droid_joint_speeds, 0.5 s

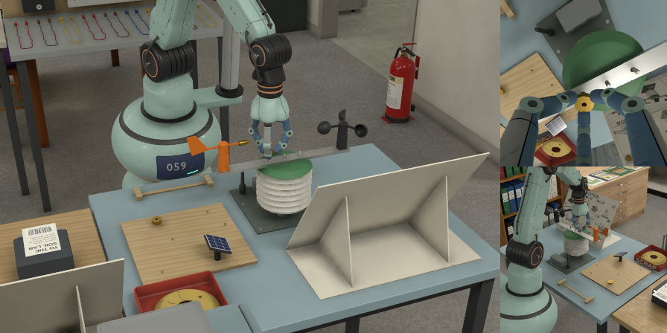R joints -17 12 109 -3 50 -11, 409 129 200, 1 0 -100, 86 50 1, 20, tips 0 -18 146, 17 8 146, -15 9 146. Torso joints 260. Base. Camera 1753 -447 979, -81 32 -49, 37 93 0

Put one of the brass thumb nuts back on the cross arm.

[0.00, 0.02, 0.02, 0.00, -0.04, 0.00, 0.96, 0.000, 0.000, 0.000, 0.000, 0.000, 0.000, 0.000, 0.000, 0.000, 0.000, 0.000, 0.000, 0.000]
